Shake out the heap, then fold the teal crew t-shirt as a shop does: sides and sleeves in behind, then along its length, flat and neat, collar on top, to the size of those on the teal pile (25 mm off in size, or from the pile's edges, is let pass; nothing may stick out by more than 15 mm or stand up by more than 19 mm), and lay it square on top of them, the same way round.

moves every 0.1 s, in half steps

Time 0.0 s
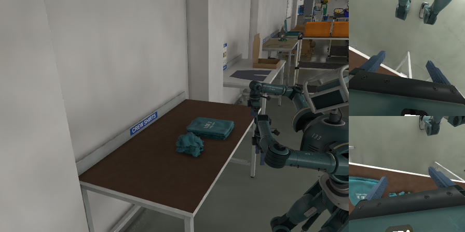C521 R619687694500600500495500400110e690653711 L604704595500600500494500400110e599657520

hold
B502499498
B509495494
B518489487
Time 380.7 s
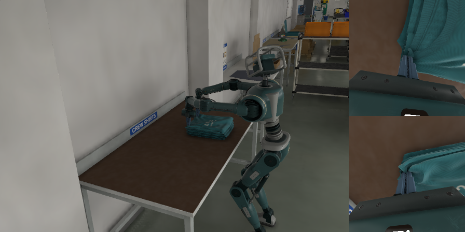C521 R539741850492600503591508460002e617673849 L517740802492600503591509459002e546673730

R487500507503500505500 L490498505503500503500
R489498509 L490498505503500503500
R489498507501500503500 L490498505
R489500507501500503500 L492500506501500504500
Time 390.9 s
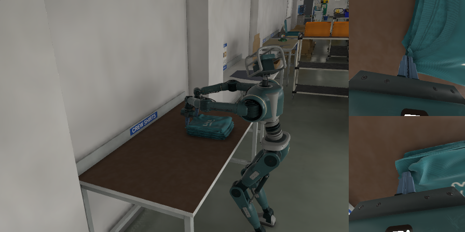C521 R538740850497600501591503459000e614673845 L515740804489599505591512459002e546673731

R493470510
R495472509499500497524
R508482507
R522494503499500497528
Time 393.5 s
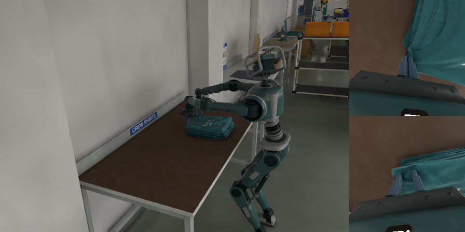C521 R543743852500600500591500459024e617674848 L515740804489599505591512459002e546673731

R503506497
R503504499500500500496
R503502499
R503502497500500500496
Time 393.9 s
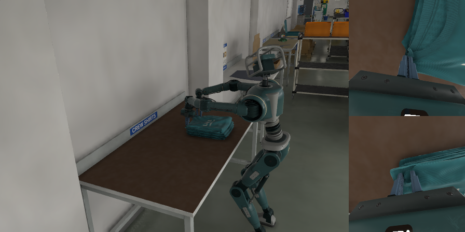C521 R543743851500600500591500459020e617674849 L515740804489599505591512459002e546673731

R505502497
R504502499500500500495
R504502499
R503502499500500500497
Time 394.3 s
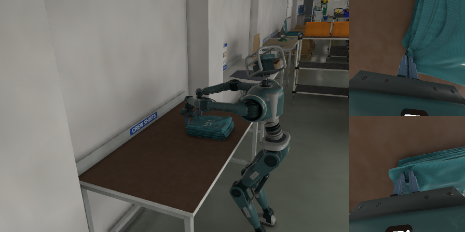C521 R544743851500600500591500459009e618674850 L515740804489599505591512459002e546673731

R504504499
R504502499500500500497
R504502499
R504502499
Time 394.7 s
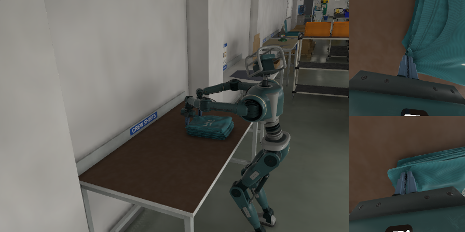C521 R545743851500600500591500460005e619674850 L515740804489599505591512459002e546673731

R504504499
R505502497
R504502499500500500490
R502502501
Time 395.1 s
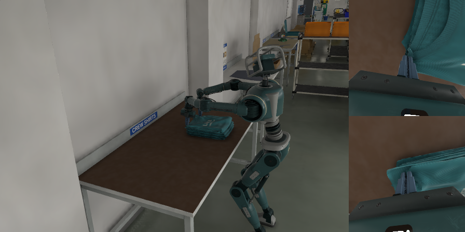C521 R546743850500600500591500460004e620674851 L515740804489599505591512459002e546673731

hold
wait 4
R500498500
R499494502502500501500
R497492503
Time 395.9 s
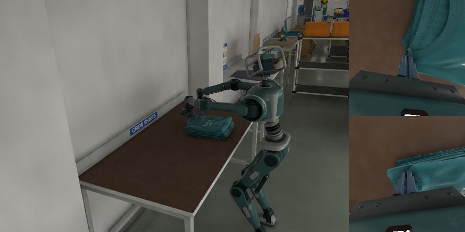C521 R545742851499600500591501460003e620673851 L515740804489599505591512459002e546673731

R497492503501500503500
R492492506501500504500
R488494511502500507500
R486496512504500508500
